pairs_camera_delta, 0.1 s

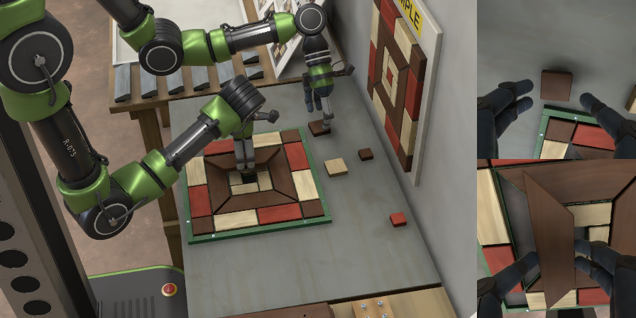R 11 -4 1521, 7 73 68, 14 67 -73, 40, tips 0 -29 145, 12 28 146, -12 28 147. L 198 -107 1616, 8 72 69, 26 66 -71, 55, tips 0 37 145, 12 -36 147, -12 -36 146. Base. Camera 1107, -8 -72 -69

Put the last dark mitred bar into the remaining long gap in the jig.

R: position x=+1 y=-22 z=+33 rotation rx=+0.6 ry=+0.3 rz=+0.1 grip=-15 thumb thumb_x=+0 thumb_y=+9 thumb_z=-2 index index_x=+0 index_y=-9 index_z=-2 middle middle_x=+0 middle_y=-8 middle_z=-2 | L: position x=+0 y=+0 z=+0 grip=+1 thumb thumb_x=+0 thumb_y=+0 thumb_z=+0 index index_x=+0 index_y=+1 index_z=+0 middle middle_x=+0 middle_y=+1 middle_z=+0 | base forward=+0 left=+0 turn_left=+0.0
